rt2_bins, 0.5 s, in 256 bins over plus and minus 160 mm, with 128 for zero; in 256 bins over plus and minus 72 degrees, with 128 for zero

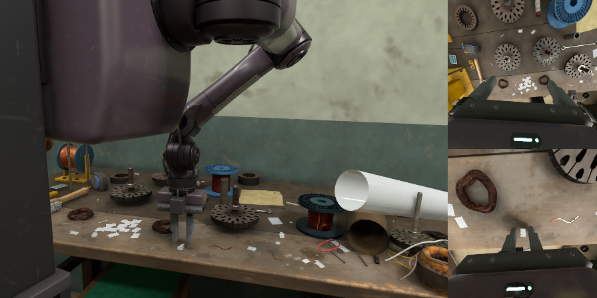R 298 -9 785, 0 -1 -100, 25 -97 0, 24. L 491 240 1074, 0 0 -100, 0 -100 0, 110. Base. Camera -259 -356 1123, 90 39 -17, 40 -92 3

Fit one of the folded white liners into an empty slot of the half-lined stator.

0 130 129 118 128 128 128 229 128 128 128 128 128 128 0 128 128 128
